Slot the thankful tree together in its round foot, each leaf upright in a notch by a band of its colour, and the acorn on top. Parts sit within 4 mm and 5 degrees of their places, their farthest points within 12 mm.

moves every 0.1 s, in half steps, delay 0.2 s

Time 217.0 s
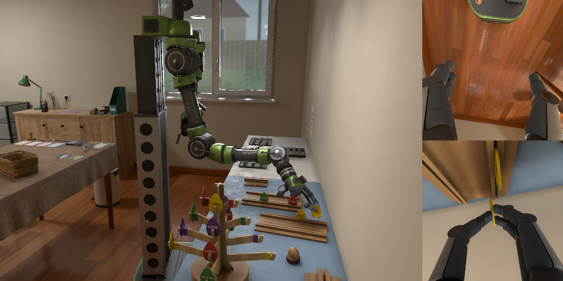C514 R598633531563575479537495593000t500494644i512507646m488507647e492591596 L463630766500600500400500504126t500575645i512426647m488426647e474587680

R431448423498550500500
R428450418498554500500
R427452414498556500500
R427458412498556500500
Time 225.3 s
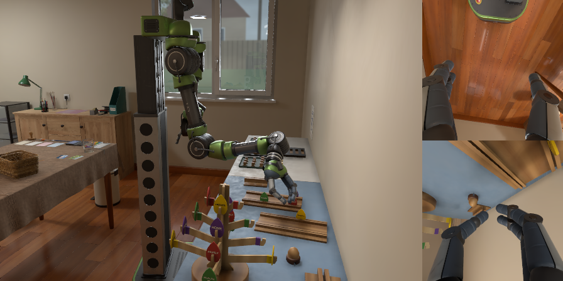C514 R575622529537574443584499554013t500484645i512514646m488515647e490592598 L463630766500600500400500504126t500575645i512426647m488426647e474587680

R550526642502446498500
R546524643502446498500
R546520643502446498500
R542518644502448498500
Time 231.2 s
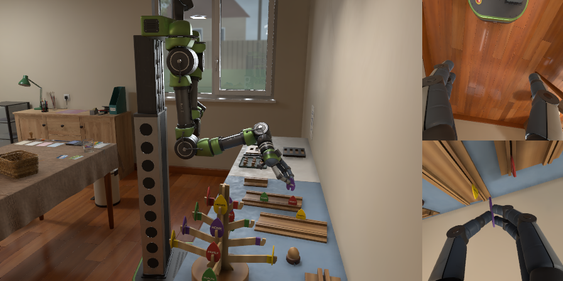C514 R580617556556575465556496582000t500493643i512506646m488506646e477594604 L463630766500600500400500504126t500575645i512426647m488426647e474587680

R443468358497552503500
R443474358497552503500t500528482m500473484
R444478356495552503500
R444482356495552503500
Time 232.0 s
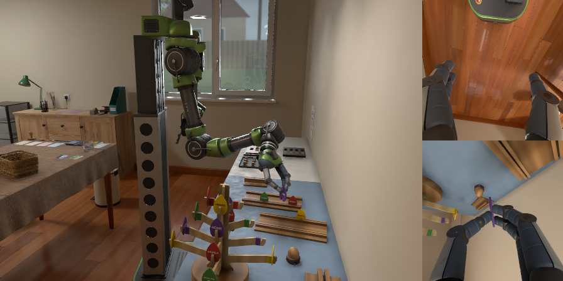C514 R562609508525575439593500538000t500493643i512506646m488506646e493591592 L463630766500600500400500504126t500575645i512426647m488426647e474587680

R444488354497552503500
R446486355497550503500
R446484357497550503500
R445482359498546502500
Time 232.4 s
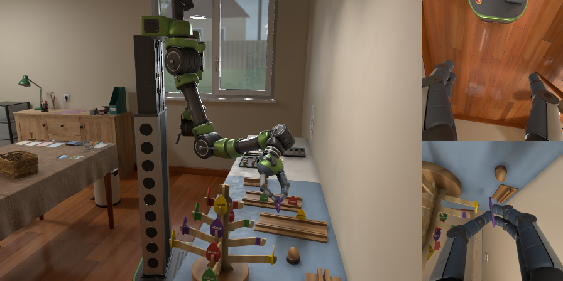C514 R554608485506575434599502511000t500493643i512506646m488506646e503585578 L463630766500600500400500504126t500575645i512426647m488426647e474587680

R449482370498538502500
R452482385498528502500
R461486409498518502500
R467492435
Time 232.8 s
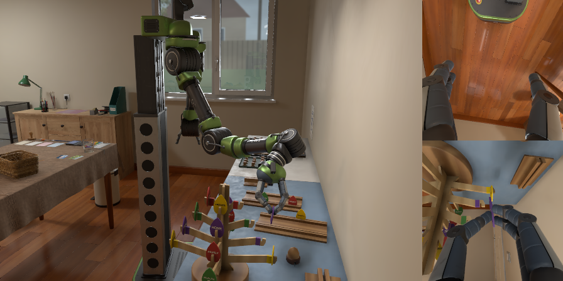C514 R547606466492574433600503491000t500493643i512506646m488506646e511575563 L463630766500600500400500504126t500575645i512426647m488426647e474587680

R473504463
R479514485
R486516497t500527483m500473483
R491514502
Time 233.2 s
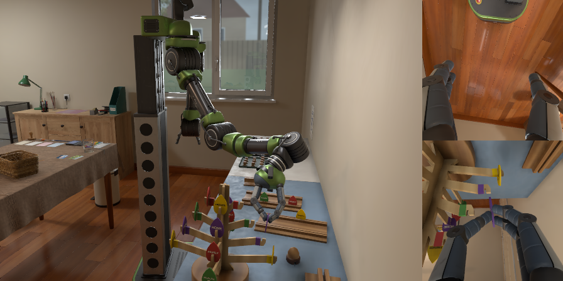C514 R542606456488574433599503485000t500493643i512506646m488506646e511571557 L463630766500600500400500504126t500575645i512426647m488426647e474587681

R496508501
R498504502
hold
hold
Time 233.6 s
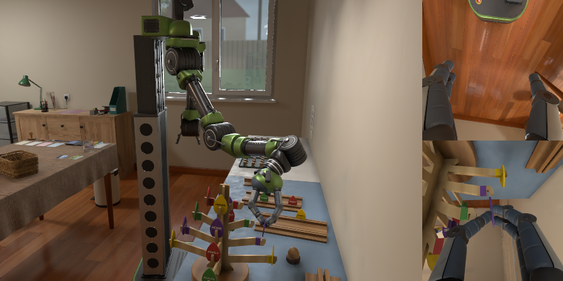C514 R541608456488574433599503485000t500493644i512506646m488506646e511571557 L463630766500600500400500504126t500575645i512426647m488426647e474587681

hold
hold
hold
R499496504
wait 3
R497502503500500498500
R495506505500498498500
R495510505
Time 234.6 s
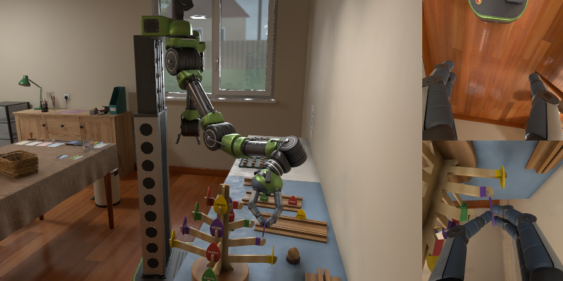C514 R541608456488574433599503485000t500493644i512506646m488506646e511571557 L463630766500600500400500504126t500575645i512426647m488426647e474587681

R493512505
R493512505500498498500
R493514505
R493512503499500496500
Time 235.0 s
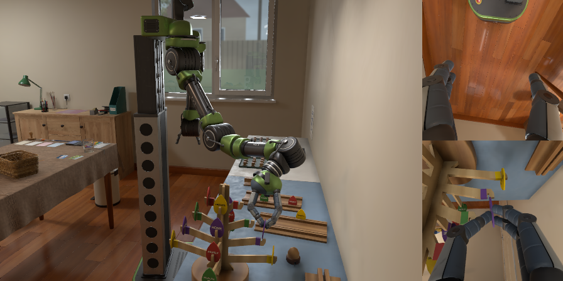C514 R541610456489574433599502486000t500493644i512506646m488506646e510572558 L463630766500600500400500504126t500575645i512426647m488426647e474587681

R493510503497500495500
R493510503497500493500
R495512503
R495514503499500494500
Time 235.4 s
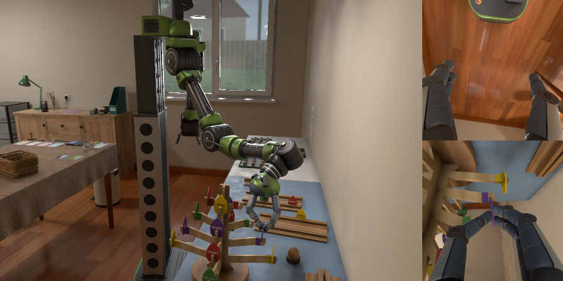C514 R540612456491573433599500486000t500493644i512506646m488506646e509573559 L463630766500600500400500504126t500575645i512426647m488426647e474587680

R495514503499500494500
R495514503
R495514503t500526484i500475485m500472483
R496514501
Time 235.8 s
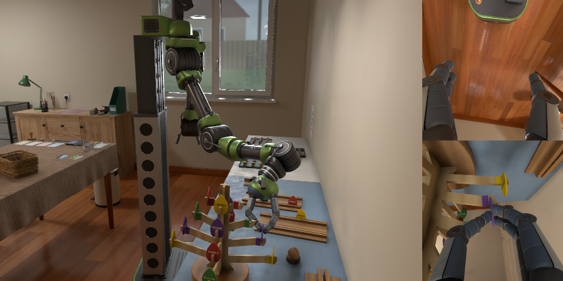C514 R540614457493573432599497486000t500493644i512506646m488506646e507575560 L463630766500600500400500504126t500575645i512426647m488426647e474587680

R498510502
R498506502
R498502502
hold
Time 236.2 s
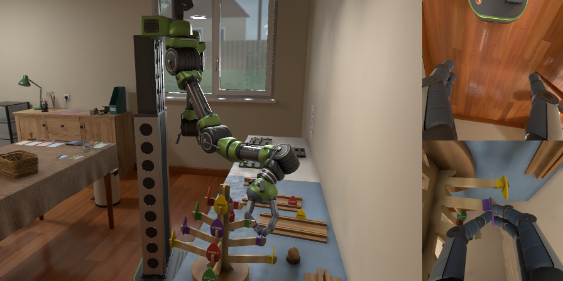C514 R540616456493573432599496487000t500493644i512506646m488506646e507575560 L463630766500600500400500504126t500575645i512426647m488426647e474587680

hold
R497500503t500514493i500487493m500485492
R497498503500502500500t500499500i500499500m500499500
R499498504501506504500t500499500i500501500m500501500
R499498504502510509500t500498500i500503500m500503500
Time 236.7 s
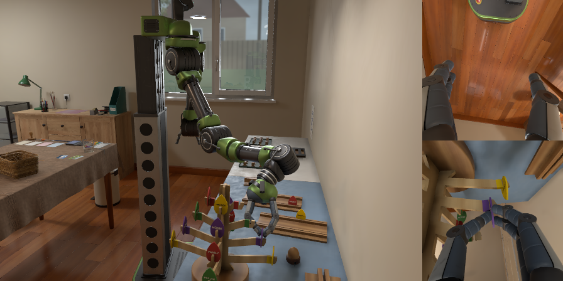C514 R540616457493573432599496486000t500491644i512507646m488506646e507575560 L463630766500600500400500504126t500575645i512426647m488426647e474587680

R502492511502510509500t500498500i500503500m500503500
R505484522t500501500i500499500m500499500
R511468541t500497500i500503500m500503500
R515456563500500502500i500504500m500505500
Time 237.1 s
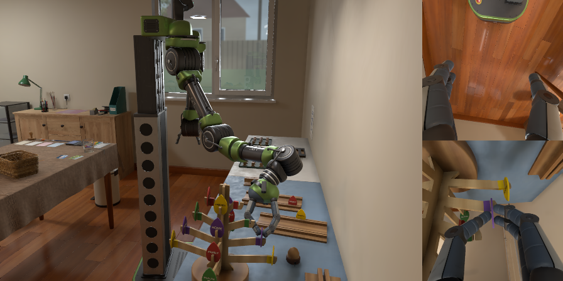C514 R540616458487574434598500482002t500490644i512509646m488509646e509573559 L463630766500600500400500504126t500575645i512426647m488426647e474587680

R521450591500492500500t500496501
R524452614500484500500t500497501i500503500m500504500
R525462628500472500500i500502500
R522472634500462500500t500498501
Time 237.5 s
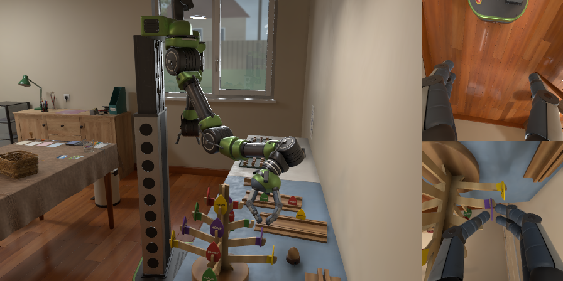C514 R543610469489574433599501485010t500486645i512513646m488513646e508578566 L463630766500600500400500504126t500575645i512426647m488426647e474587681

R519482637502454498500
R518490639502450498500
R520496642502448498500
R522500642500446498500
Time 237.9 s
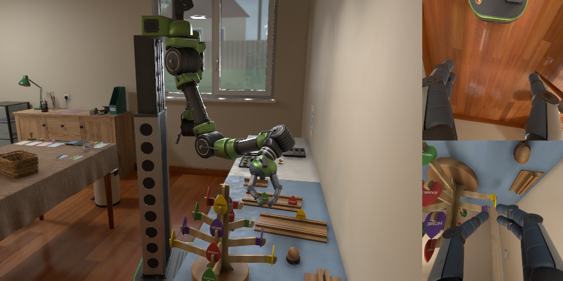C514 R547606492507574433599500510013t500484646i512514646m488514646e498587582 L463630766500600500400500504126t500575645i512426647m488426647e474587680

R522502642500446498500
R520506640500446498500
R520508640502446498500
R518512639502446498500
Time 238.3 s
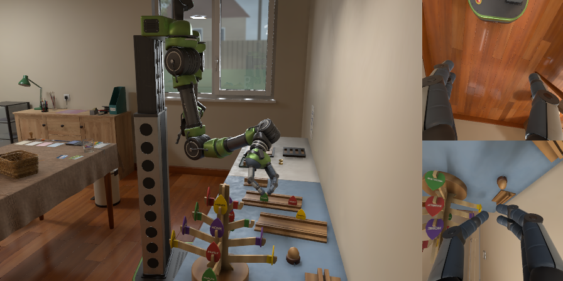C514 R551607512523574437594499534013t500484646i512514646m488514646e485593596 L463630766500600500400500504126t500575645i512426647m488426647e474587680

R518516639502446498500
R518520639503444497500
R516522639503444497500
R515526636503444497500
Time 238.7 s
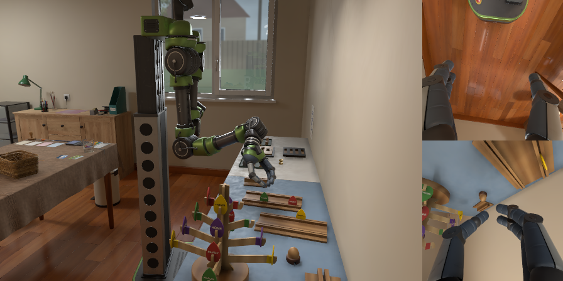C514 R554609533541575447580499560013t500484646i512514646m488514646e470594605 L463630766500600500400500504126t500575645i512426647m488426647e474587680

R515530636500446498500
R513534634502446498500
R511540634502446498500
R510546629503446497500
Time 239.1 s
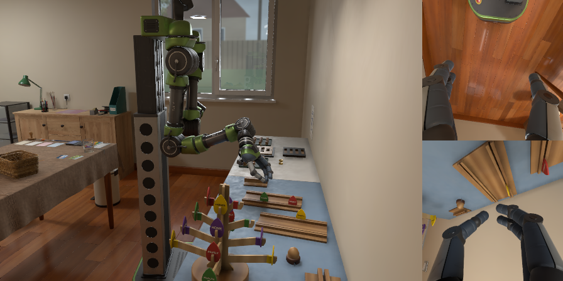C514 R557613555555574462560498580013t500484646i512514646m488514646e456593608 L463630766500600500400500504126t500575645i512426647m488426647e474587680

R508554623503450497500
R505560614502456498500
R504562595502468498500
R502562572502480498500
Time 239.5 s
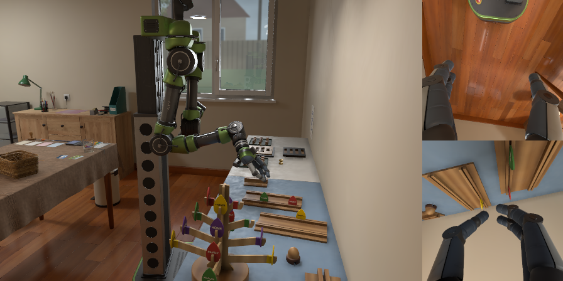C514 R559621575563574478536496593013t500484646i512514646m488514646e444590605 L463630766500600500400500504126t500575645i512426647m488426647e474587680

R500558545
R499550524500494500500
R498538510
R499524504500498500500
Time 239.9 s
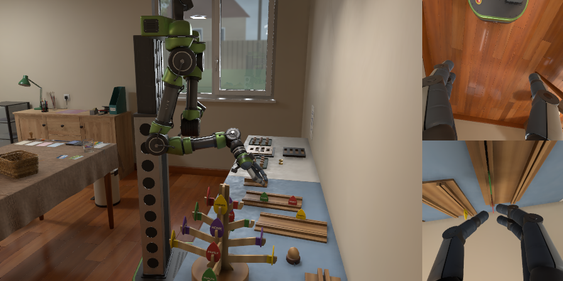C514 R559631584565574484528496596013t500484646i512514646m488514646e442589602 L463630766500600500400500504126t500575645i512426647m488426647e474587680

R500512500
hold
R498504500
hold
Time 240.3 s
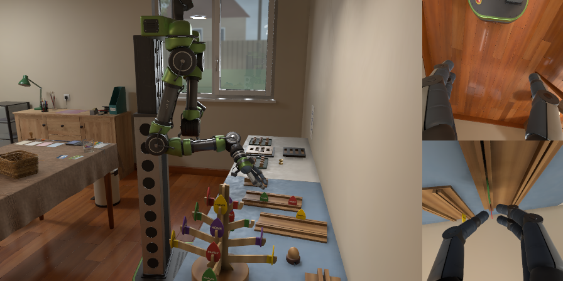C514 R559633584566574485527495596013t500484646i512514646m488514646e441589602 L463630766500600500400500504126t500575645i512426647m488426647e474587680

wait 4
R500500498
hold
hold
R500500498
hold
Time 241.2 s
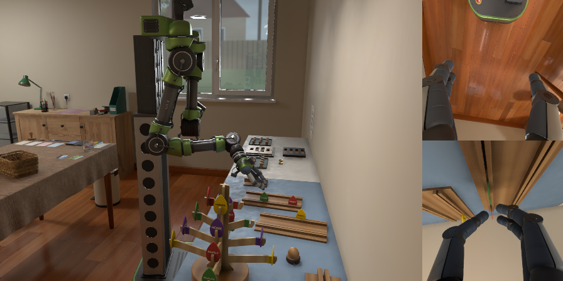C514 R559634584566574485527495596013t500484646i512514646m488514646e441589602 L463630766500600500400500504126t500575645i512426647m488426647e474587680

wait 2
R498510500
R498522498
R498540498
R498552498t500505500i500497501m500497501
R498552500i500496501m500496501
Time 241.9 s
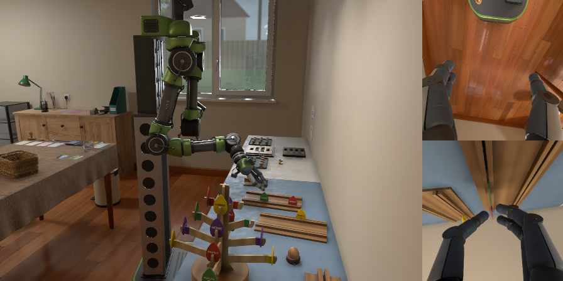C514 R559636584566574485527495596013t500484646i512514646m488514646e442589602 L463630766500600500400500504126t500575645i512426647m488426647e474587680

R498546500t500506500i500496500m500496500
Rt500506500i500494500m500494500
R500516500t500505500i500494500m500494500
Rt500504500
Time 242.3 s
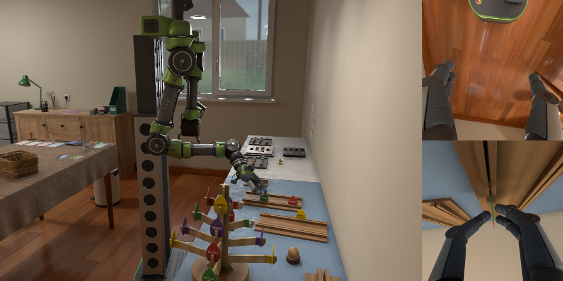C514 R559644584566574485527495596003t500490646i512510647m488510647e442589602 L463630766500600500400500504126t500575645i512426647m488426647e474587680

R500500500t500507497i500495498m500495498
R500490500t500519489i500485492m500485492
R500480500t500530479i500476486m500476486
R498468498t500532477i500474484m500474484
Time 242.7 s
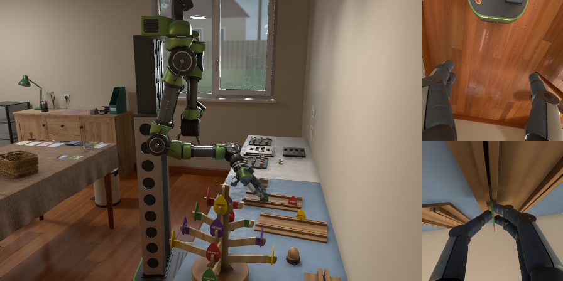C514 R559644584566574485527495596000t500493646i512508647m488508647e442589602 L463630766500600500400500504126t500575645i512426647m488426647e474587680

R498460491i500473484m500473484
R495454474500502502500t500530479
R492450453500506502500
R486444425500516502500
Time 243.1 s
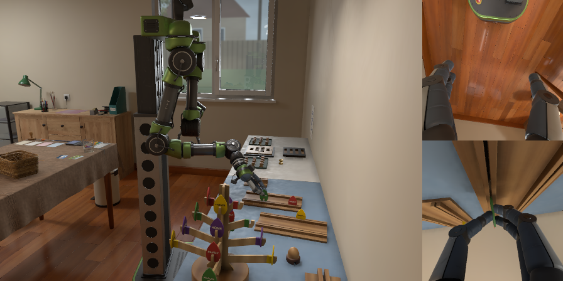C514 R559639582565574485527495596000t500494644i512508647m488507647e442589603 L463630766500600500400500504126t500575645i512426647m488426647e474587680

R480438403500526500500
R477434384498538502500
R475434374498546502500
R472438369498552502500
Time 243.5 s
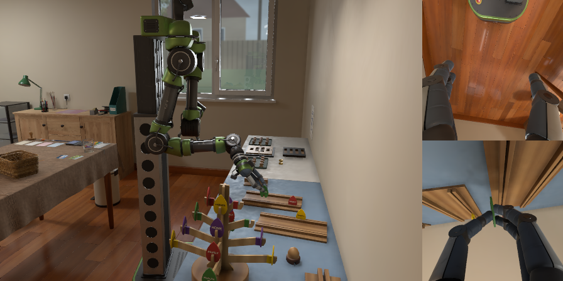C514 R557631572564575480535495593000t500494644i512508647m488507647e443589608 L463630766500600500400500504126t500575645i512426647m488426647e474587680

R467444364498554502500
R463448363497554503500
R461452360497554503500
R462454358497554503500
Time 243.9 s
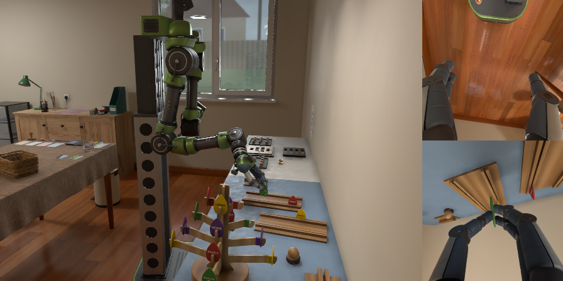C514 R553622551555575463558496581000t500494644i512508647m488507647e452592611 L463630766500600500400500504126t500575645i512426647m488426647e474587680

R462458358497556503500
R466456357497556503500
R468456358497556503500
R470452356497554503500
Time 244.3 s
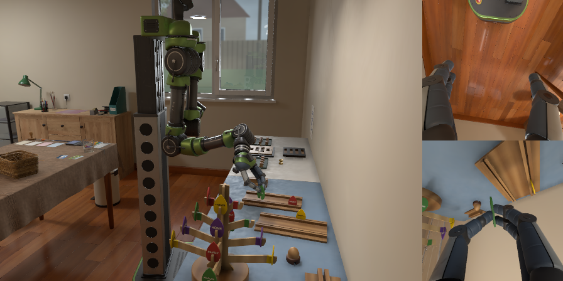C514 R546614526539575447581498559000t500494644i512508647m488507647e466594608 L463630766500600500400500504126t500575645i512426647m488426647e474587680

R472452357497554503500
R474450357495554503500
R478448358496554501500
R478446358498554502500
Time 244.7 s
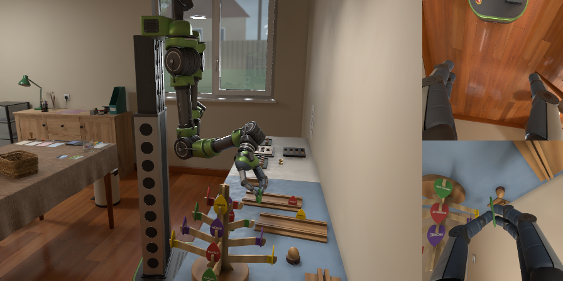C514 R542608504522575438594500533000t500494644i512508647m488507647e483593596 L463630766500600500400500504126t500575645i512426647m488426647e474587680

R479446356498554502500
R478446358497552503500
R480448360497550503500
R481452373498540502500t500529480
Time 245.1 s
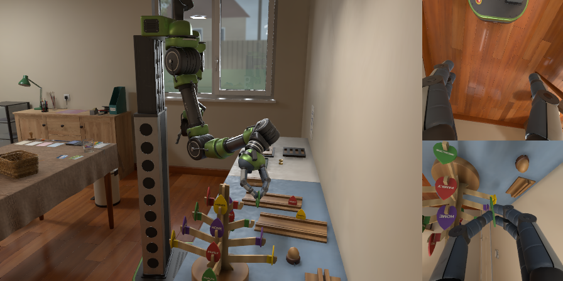C514 R539600481502574433600502505000t500494644i512508647m488507647e498586578 L463630766500600500400500504126t500575645i512426647m488426647e474587680

R480458389498530502500
R482470414
R483482439500510500500
R483498466
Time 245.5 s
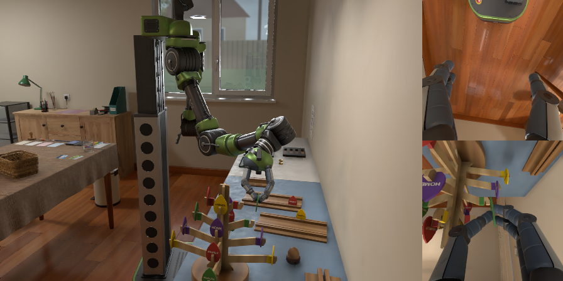C514 R536594463489574433599503487000t500494644i512508647m488507647e507576562 L463630766500600500400500504126t500575645i512426647m488426647e474587680

R485510486
R486516497
R491514502
R495510503
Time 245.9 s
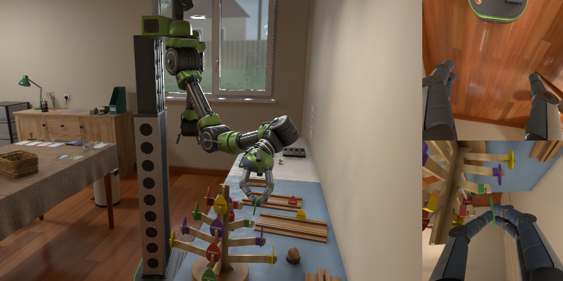C514 R534594458487574434599503485000t500494644i512508647m488507647e507574559 L463630766500600500400500504126t500575645i512426647m488426647e474587681

R498504502
hold
hold
R498498502
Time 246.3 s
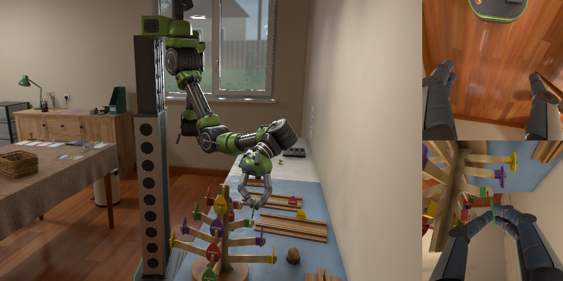C514 R534596458487574434599503485000t500494644i512508647m488507647e507575559 L463630766500600500400500504126t500575645i512426647m488426647e474587681

hold
Rt500529481i500473483m500472483
hold
hold
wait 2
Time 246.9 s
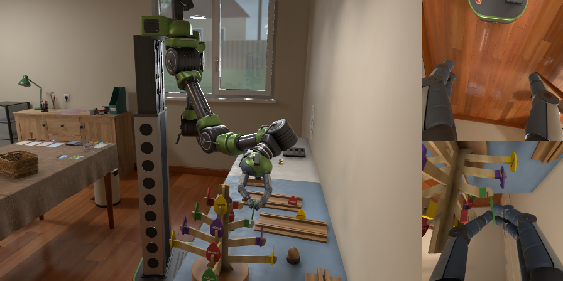C514 R534596458488574434599503485000t500494644i512507646m488507647e507575559 L463630766500600500400500504126t500575645i512426647m488426647e474587680

R497496505
hold
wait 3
R496500501498500500500
R494504501498500498500
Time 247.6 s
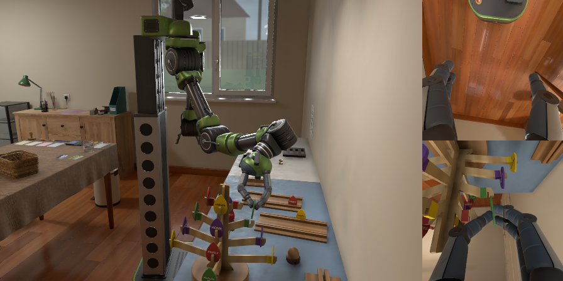C514 R533596458488574434599503485000t500494644i512507646m488507647e507575559 L463630766500600500400500504126t500575645i512426647m488426647e474587681

R492506500
R491510502498500498500
R491512502498500498500
R491514502
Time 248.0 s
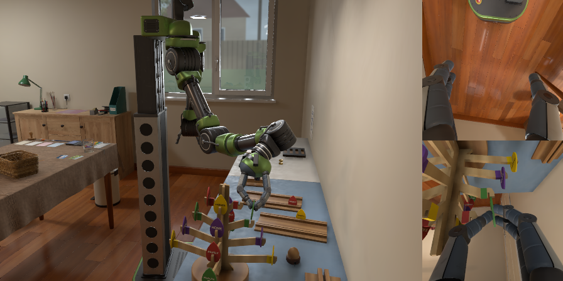C514 R533597458488573433599502484000t500494644i512507646m488507647e506575560 L463630766500600500400500504126t500575645i512426647m488426647e474587680

R493512503499500496500
R493512503499500496500
R495510503499500494500
R493512503499500494500
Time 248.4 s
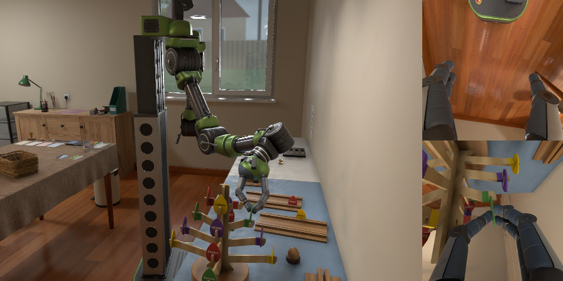C514 R532599458490573433599500485000t500494644i512507646m488507646e505576561 L463630766500600500400500504126t500575645i512426647m488426647e474587680

R495512503497500493500
R495514503497500493500
R495514503
R495514503
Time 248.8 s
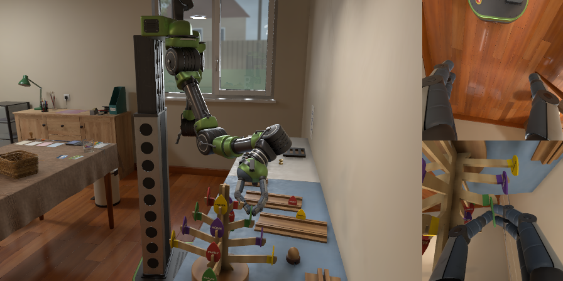C514 R531601458492573432599496485000t500494644i512507646m488507646e503577562 L463630766500600500400500504126t500575645i512426647m488426647e474587680

R495512503
Rt500528482i500472483m500472482
R498506502
hold
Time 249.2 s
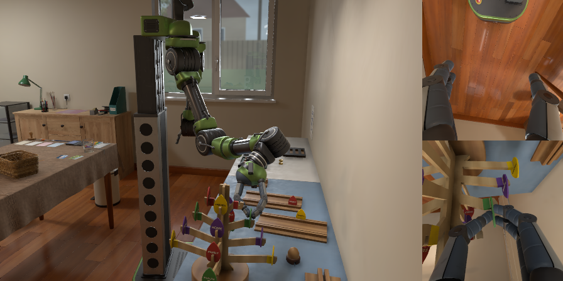C514 R531603458493573432599496485000t500494644i512508646m488507646e503578562 L463630766500600500400500504126t500575645i512426647m488426647e474587680

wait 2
R498498502t500522487i500478488m500478488
Rt500508497i500492497m500492497
R500498502501504506500t500499500i500501500m500501500
R500496502502510511500t500498500i500502500m500502500
R502490509t500497500i500503500m500503500
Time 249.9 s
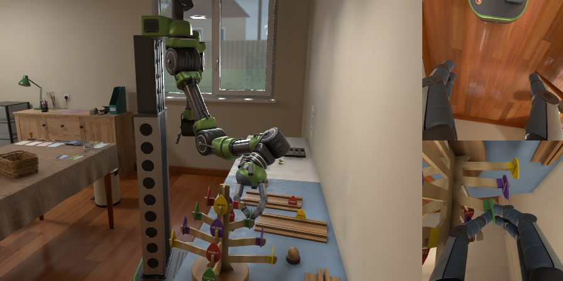C514 R531604458493573432599496485000t500493645i512508647m488508647e503578562 L463630766500600500400500504126t500575645i512426647m488426647e474587680

R504480517t500496499i500503499m500503499
R508466530t500494500i500504500m500504500
R510456539i500503500
R511462541t500496501i500503500m500503500
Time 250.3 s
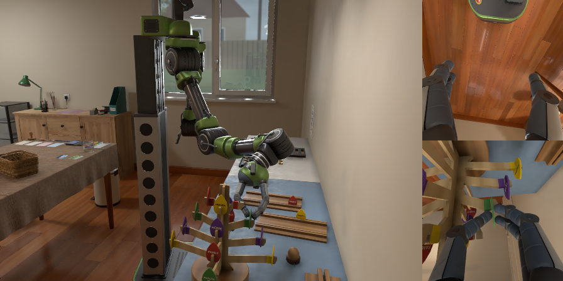C514 R532602459486573433598500480005t500490645i512511646m488511646e505577562 L463630766500600500400500504126t500575645i512426647m488426647e474587680

R514476540m500502500
R523500544500496500500
R534522551500492500500t500499500
R545540565500480500500
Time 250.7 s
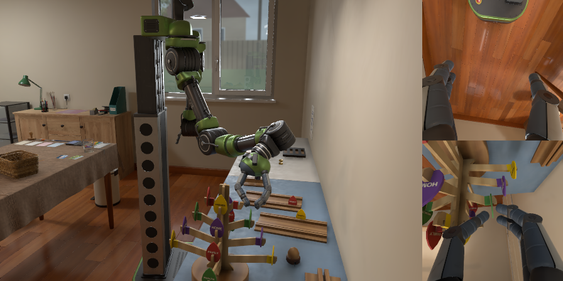C514 R534597466486573433598500480012t500485645i512515646m488514646e505578565 L463630766500600500400500504126t500575645i512426647m488426647e474587680

R554550580500470500500
R559552593500458500500
R561550602502452498500
R562546610502448498500
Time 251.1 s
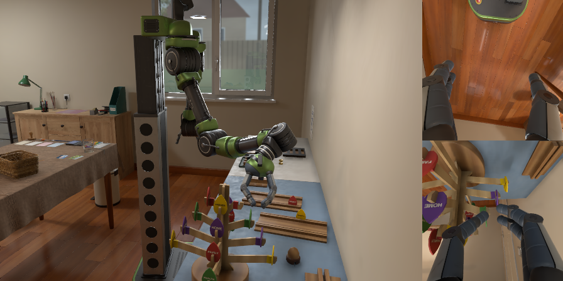C514 R541603475493573432600500491013t500484645i512515646m488515646e503583574 L463630766500600500400500504126t500575645i512426647m488426647e474587680

R563542614502446498500
R560538618502446498500
R559534620502446498500
R557530621502446498500
